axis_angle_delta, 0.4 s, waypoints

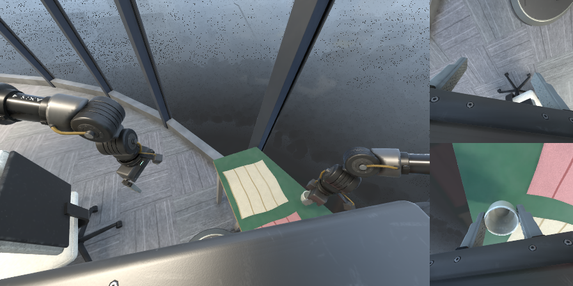R 250 -459 73, 0 1 -100, -61 79 0, 51. L 400 205 222, 0 0 -100, -89 45 0, 110. Base. Camera 124 -13 733, 60 -10 -79, -16 -99 0

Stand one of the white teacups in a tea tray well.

right position: 2.0 5.9 3.4; rotation: -0.33 0.94 0.02 0.2; gripper: 4.5
left position: 0.0 0.0 0.0
base: 0.0 0.0 0.0
